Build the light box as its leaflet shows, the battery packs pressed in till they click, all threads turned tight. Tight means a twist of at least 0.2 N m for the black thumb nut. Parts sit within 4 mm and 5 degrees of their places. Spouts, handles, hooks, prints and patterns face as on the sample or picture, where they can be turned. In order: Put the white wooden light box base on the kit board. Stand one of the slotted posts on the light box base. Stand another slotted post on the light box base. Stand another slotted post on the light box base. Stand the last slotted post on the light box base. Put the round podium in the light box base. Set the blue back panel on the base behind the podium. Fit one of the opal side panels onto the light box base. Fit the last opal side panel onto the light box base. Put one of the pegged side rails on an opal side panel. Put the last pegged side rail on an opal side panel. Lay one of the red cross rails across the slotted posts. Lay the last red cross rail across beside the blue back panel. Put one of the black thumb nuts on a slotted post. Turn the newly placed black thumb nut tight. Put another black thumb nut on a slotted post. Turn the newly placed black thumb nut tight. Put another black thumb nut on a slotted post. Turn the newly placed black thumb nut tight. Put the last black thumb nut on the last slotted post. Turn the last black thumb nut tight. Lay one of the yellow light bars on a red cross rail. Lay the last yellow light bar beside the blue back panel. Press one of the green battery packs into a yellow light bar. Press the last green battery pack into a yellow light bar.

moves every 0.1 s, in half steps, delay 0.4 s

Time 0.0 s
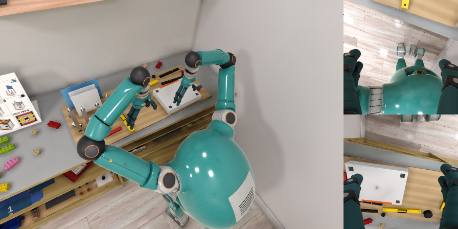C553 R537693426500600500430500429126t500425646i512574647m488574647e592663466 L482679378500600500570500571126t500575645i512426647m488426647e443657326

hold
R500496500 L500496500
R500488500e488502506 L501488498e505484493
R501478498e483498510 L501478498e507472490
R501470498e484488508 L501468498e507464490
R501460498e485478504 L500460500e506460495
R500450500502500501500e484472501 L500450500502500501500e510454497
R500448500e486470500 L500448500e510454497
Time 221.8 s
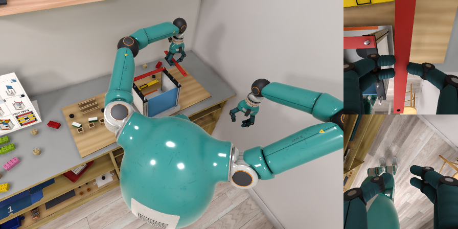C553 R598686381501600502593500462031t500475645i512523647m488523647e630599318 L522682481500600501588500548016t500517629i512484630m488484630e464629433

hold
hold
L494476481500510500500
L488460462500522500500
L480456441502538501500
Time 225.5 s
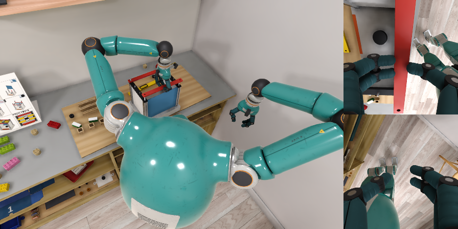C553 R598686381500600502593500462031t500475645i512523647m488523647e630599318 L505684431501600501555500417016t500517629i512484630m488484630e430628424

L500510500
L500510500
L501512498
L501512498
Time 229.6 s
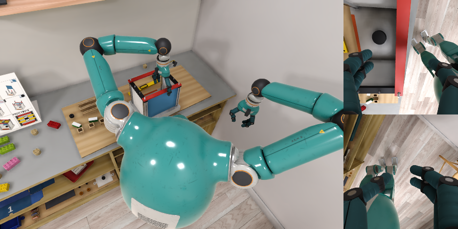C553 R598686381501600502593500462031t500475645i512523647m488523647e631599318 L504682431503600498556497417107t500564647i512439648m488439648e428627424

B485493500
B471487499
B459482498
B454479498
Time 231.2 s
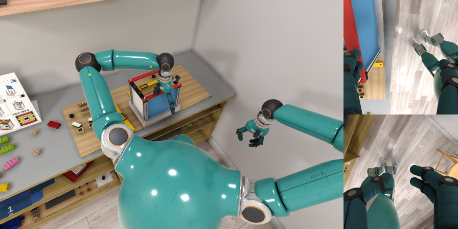C553 R601686354501600502593500462031t500475645i512523647m488523647e633600291 L507682405503600498555496417126t500575646i512426647m488426647e431627398

L488482501500492500500t500498500i500502500m500502500
L471466504500480500500t500490500i500510500m500510500
L445462506499464502500t500489500i500512500m500512500
L421468510499450502500t500490499i500511499m500511499
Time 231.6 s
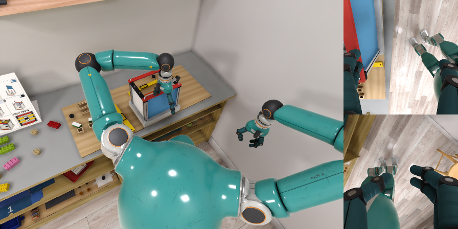C553 R601686354500600502593500462031t500475645i512523647m488523647e633599291 L507682405503600498555496417126t500575646i512426647m488426647e431627398

L402474514499440502500t500492499i500510499m500511499
L387482515499436502500t500493500i500511500m500511500
L380490516498436504500t500494500i500512500m500513500
L378496517498436504500t500494500i500512500m500513500
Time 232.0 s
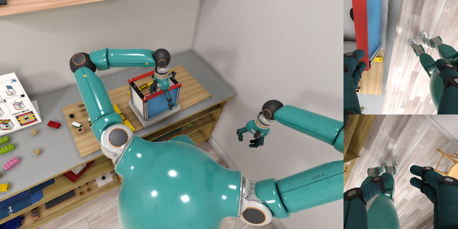C553 R601686354500600503593501462031t500475645i512523647m488523647e633599291 L501677405503600498567497426115t500567646i512435647m488434647e426625394

L375502518498436504500t500493500i500512500m500512500
L376506516499438502500t500492500i500511500m500511500
L378510517499438502500t500492500i500505500m500505500
L378514517501440503500t500491500i500505500m500504500
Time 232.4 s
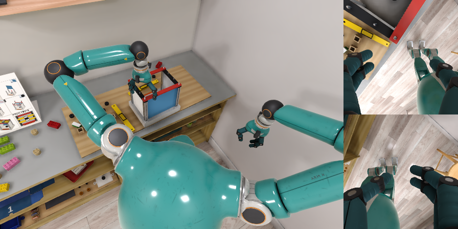C553 R601686354500600503593501462031t500475645i512523647m488523647e633600291 L478673408503600499593497463093t500558646i512447647m488448647e408625379

L378520517500440504500t500491500
L378524517498440504500t500502500i500501500m500501500
L379528518499440502500t500491499i500510499m500510499e484508456
L380534516501442503500t500497500i500501500m500501500
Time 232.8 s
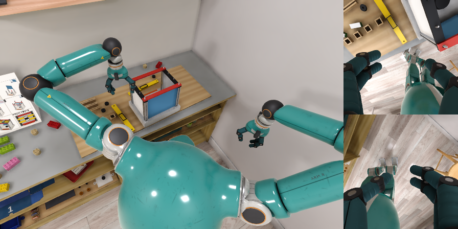C553 R601686354500600503592501462031t500475645i512523647m488523647e633600291 L451674412503600499600497509072t500549646i512460647m488460646e396626362

L383540515501442503500
L383546515501442503500t500499500
L387554515501444503500
L392560515501444503500
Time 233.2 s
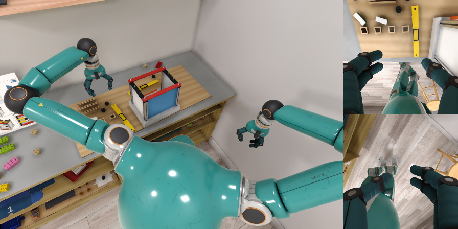C553 R601686354500600503592501462031t500475645i512523647m488523647e633600291 L425679415502600499585499552064t500544646i512463646m488463646e391627349

L399570515501446503500t500499500
L404578513501448503500
L414588511501450503500
L424596509502454501500
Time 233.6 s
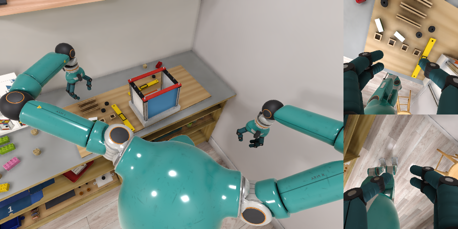C553 R601686354500600503592501462031t500475645i512523647m488523647e633599291 L400688419502600500556499583059t500540646i512463647m488463646e390627345

L440602508502460501500
L454602506501468503500
L471590504499480502500
L484574501500490500500
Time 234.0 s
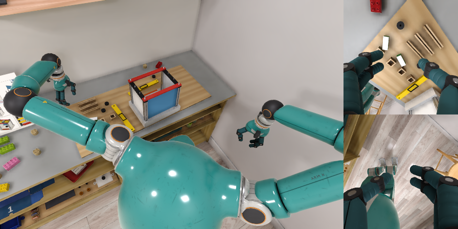C553 R601686354500600503593501462031t500475645i512523647m488523647e633599291 L379705422501600500520500598059t500539646i512463647m488463646e391629350

L494554499502496501500
L498536499
L500516500
hold
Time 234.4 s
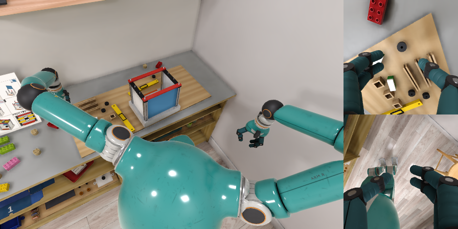C553 R601686354501600502593500462031t500475645i512523647m488523647e633600291 L369726423500600500496500600058t500539646i512463647m488463646e393635361

hold
hold
hold
L502498501
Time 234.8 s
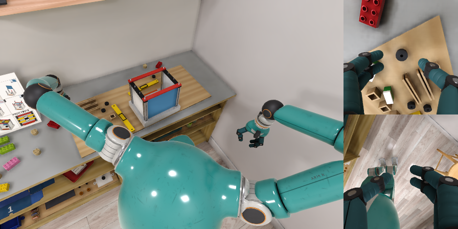C553 R601686354501600503593500462031t500475645i512523647m488523647e633599291 L368734423500600500494500600058t500539646i512463647m488463646e394638364

L503496499
hold
L500498500
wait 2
L504516502t500493500i500505500m500505500
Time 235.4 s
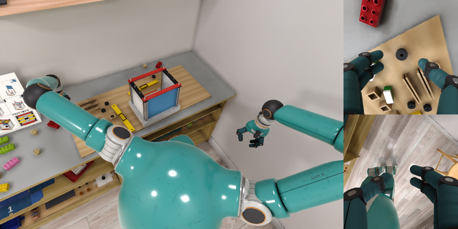C553 R601686354501600502592500462031t500475645i512523647m488523647e633599291 L368734423500600501494499600058t500539646i512463647m488463646e394638364

L507532504t500490500
L507538504t500495500i500505500m500505500e509512522
L504534502t500495500i500505500m500505500
L504528502i500505500m500505500
L500524500t500498500i500501500m500501500
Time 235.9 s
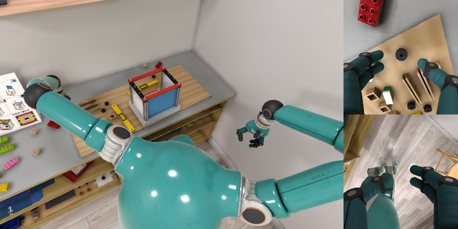C553 R601686354501600503593500462031t500475645i512523647m488523647e633599291 L369736423500600501494499600054t500536646i512465647m488465646e394638364

L500514500t500490498i500507499m500507499
Lt500499500i500502500m500502500
Lt500492498i500507499m500506499
Lt500504500i500499500m500499500
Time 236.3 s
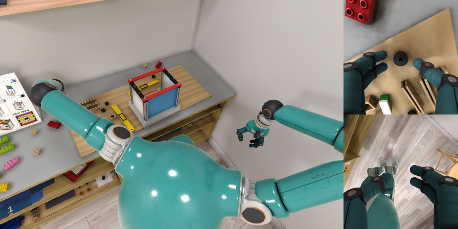C553 R601686354501600502592500462031t500475645i512523647m488523647e633600291 L370743424500600501494499600042t500530646i512470647m488470647e396641369

Lt500497500i500503500m500503500
Lt500492501i500510501m500510501
hold
Lt500499500i500501500m500501500
Lt500494498i500505498m500504498
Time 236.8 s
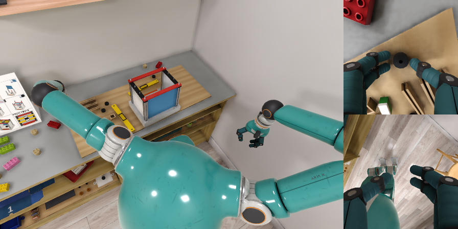C553 R601686354501600503593500462031t500475645i512523647m488523647e633600291 L370744424500600501494499600032t500524644i512475646m488474646e396642369

Lt500488495i500510496m500507497
Lt500483494i500514496m500513496
Li500514496
Lt500489496i500512496m500508498
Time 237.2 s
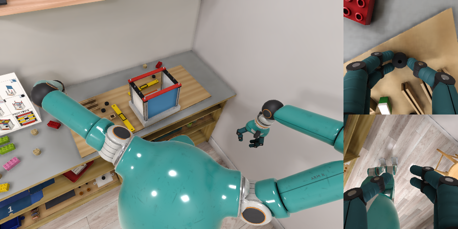C553 R601686354501600502592500462031t500475645i512523647m488523647e633600291 L370744424500600501494499600022t500519645i512480647m488481647e396642369

Lt500492497i500510497m500506499
hold
L500496500m500506498
L500478500
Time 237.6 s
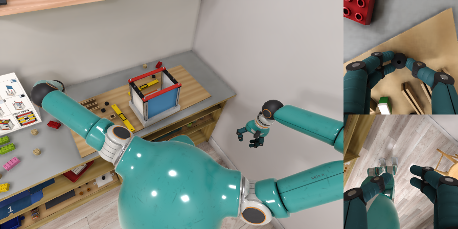C553 R601686354501600502592500462031t500475645i512523647m488523647e633600291 L370744424500600501494499600016t500516645i512482647m488484646e396642369

L504454502500498500500
L525434508500492500500
L547422517500484500500
L571416524500474500500
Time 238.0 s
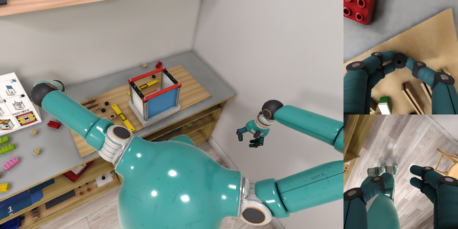C553 R601686354501600502593500462031t500475645i512523647m488523647e633600291 L370743424500600500494500600016t500516645i512482647m488484646e396642369

L587416528498464499500t500490496i500510496
L594418531499458497500t500489496i500512496m500508497
L598420533501454498500t500487494i500513495m500509496
L600422532500452500500t500486494
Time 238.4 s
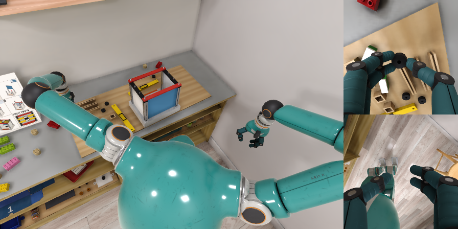C553 R601686354501600502593500462031t500475645i512523647m488523647e633600291 L376729426500600501486499599016t500516645i512482647m488484646e394636363

L603424531498452499500
L605426532498450499500
L605430532498448499500t500489496i500511496m500507498
L607432533500448500500t500491496i500510496m500506498e533486546
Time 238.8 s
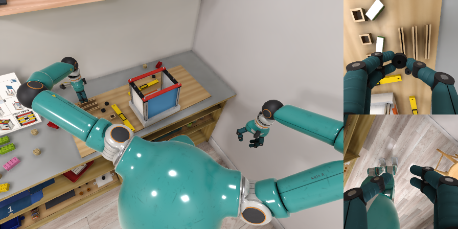C553 R601686354501600502592500462031t500475645i512523647m488523647e633600291 L396711433500600501456499590016t500516645i512482647m488485646e394632360

L608434534501446498500t500489496i500511496m500507498
L608434534501444498500t500487495i500512496m500509497
L608444534498442499500i500513496
L609448536498442499500
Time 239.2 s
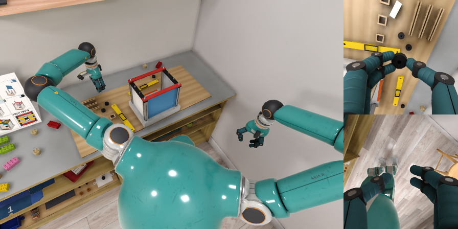C553 R601686354501600502592500462031t500475645i512523647m488523647e633600291 L419695439500600500427500568016t500516645i512482646m488484646e397630366

L604456534500442500500
L585474527500448500500
L562492520501456498500
L536508513501470498500t500489496i500511496m500507498e524494519
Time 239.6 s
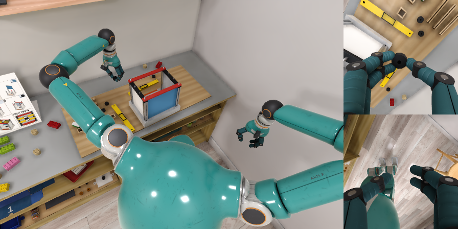C553 R601686354501600502592500462031t500475645i512523647m488523647e632599291 L442682446500600501406500533016t500516645i512482646m488485646e407627378

L518516509500484500500t500491497i500509497m500505498
L507512504
hold
L500500500501500498500
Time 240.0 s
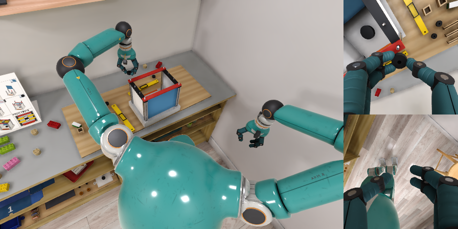C553 R601686354501600502593500462031t500475645i512523647m488523647e632599291 L459677452500600500400500498016t500516645i512482647m488485646e418625388

hold
hold
hold
hold
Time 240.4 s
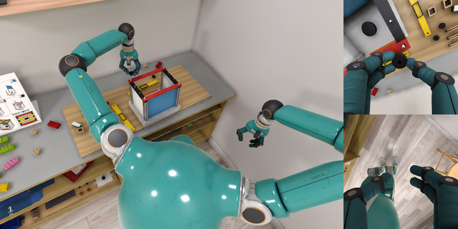C553 R601686354501600503593500462031t500475645i512523647m488523647e633600291 L460679453500600500400500494016t500517645i512482647m488485645e420625390

hold
L498502499
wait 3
L499500497
L499502493
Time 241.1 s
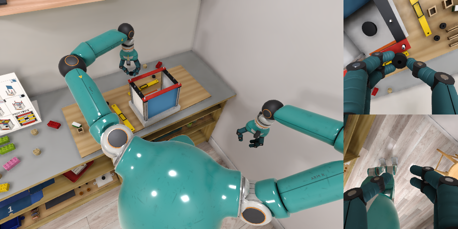C553 R601686354501600502593500462031t500475645i512523647m488523647e633600291 L460679453501600500400501494016t500517645i512482647m488485645e420625390

L498504490
L496504489
L496506491
L496506491
L496504489
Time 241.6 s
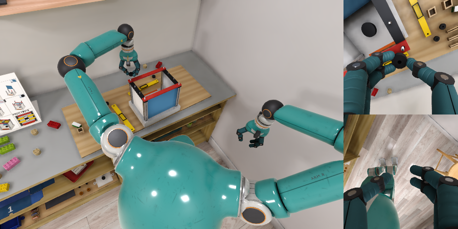C553 R601686354501600502593500462031t500475645i512523647m488523647e633600291 L460680452500600500400500494016t500517645i512482647m488485645e419625389

L497504492
L499506497
L500510500
L500512500
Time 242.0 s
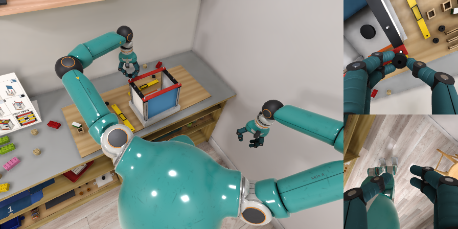C553 R601686354501600502593500462031t500475645i512523647m488523647e633600291 L459681450500600500400500494016t500517645i512482647m488485645e417625388

L500512500
L500512500
L500510500
L500508500
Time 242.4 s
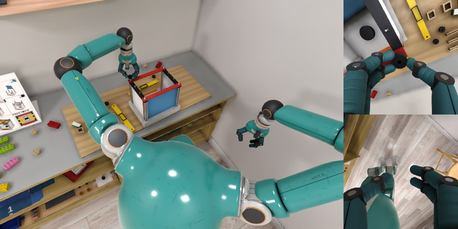C553 R601686354500600502592500462031t500475645i512523647m488523647e633600291 L459683449500600500400500494016t500517645i512482647m488485645e416625387

hold
Lt500490496m500506498
Lt500488495i500511496m500507498
Lt500486494i500512495m500509497
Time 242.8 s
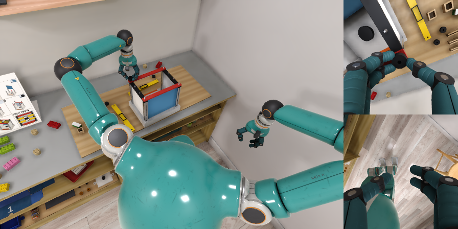C553 R601686354501600502593500462031t500475645i512523647m488523647e633600291 L459685449500600500400500494016t500517645i512482647m488484645e416626387

L500502500500514500500t500484493i500514495m500511496
L500502500500536500500t500483493
L499502502500566500500i500515495
L499502502500594500500
L502502501500610500500
L502502501500616500500e502500501
